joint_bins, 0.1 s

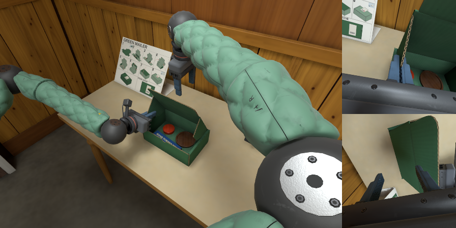R joints 126 22 -114 83 -61 84 -35, 853 -31 283, 8 -1 -100, -100 3 -8, 70. L joints 99 42 -103 126 18 -81 98, 797 95 122, 95 1 -32, 1 -100 2, 2. Torso joints 460. Base. Camera 361 -346 697, 57 45 -69, 60 -80 -2

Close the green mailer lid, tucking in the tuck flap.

128 128 128 128 128 128 128 161 128 128 128 128 128 128 128 1 128 128 128 128
